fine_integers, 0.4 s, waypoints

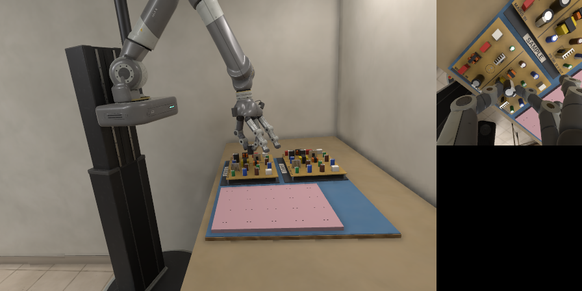R 490 107 120, 7 -3 -100, 88 -46 7, 21, tips 0 -24 176, 30 106 171, 0 20 178, -30 106 170. Base. Camera 780 -785 381, -42 87 -26, 91 40 -10
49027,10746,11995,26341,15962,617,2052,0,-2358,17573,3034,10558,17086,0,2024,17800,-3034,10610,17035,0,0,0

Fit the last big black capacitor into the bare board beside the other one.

45646,15143,10178,26377,16008,558,565,0,-2070,17501,3034,10523,17107,0,1461,17624,-3034,10601,17043,3,0,3
